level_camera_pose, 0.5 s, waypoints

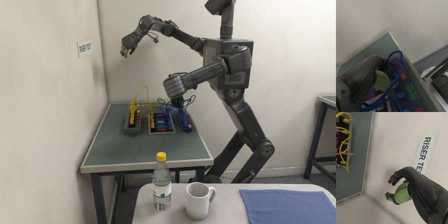R -240 148 1381, -37 69 62, -69 25 -68, 29, tips 15 25 125, 24 68 126, 6 69 126, -10 40 66, -21 39 60. L 79 502 1341, 12 99 -1, 10 -2 -99, 12, tips 15 -27 124, 15 -66 125, 6 -43 76, -10 -40 65, -22 -39 59. Base. Camera 553, 0 35 94, 100 1 0
R440537595463569562431525432029t500500500i500500500m500500500r500500500l500500500 L520625585512599499510498401012t500500500i500500500m500500500r500500500l500500500 B500500500

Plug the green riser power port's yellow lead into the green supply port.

L519615585512599499510498400012i500501500m500499500l501500500
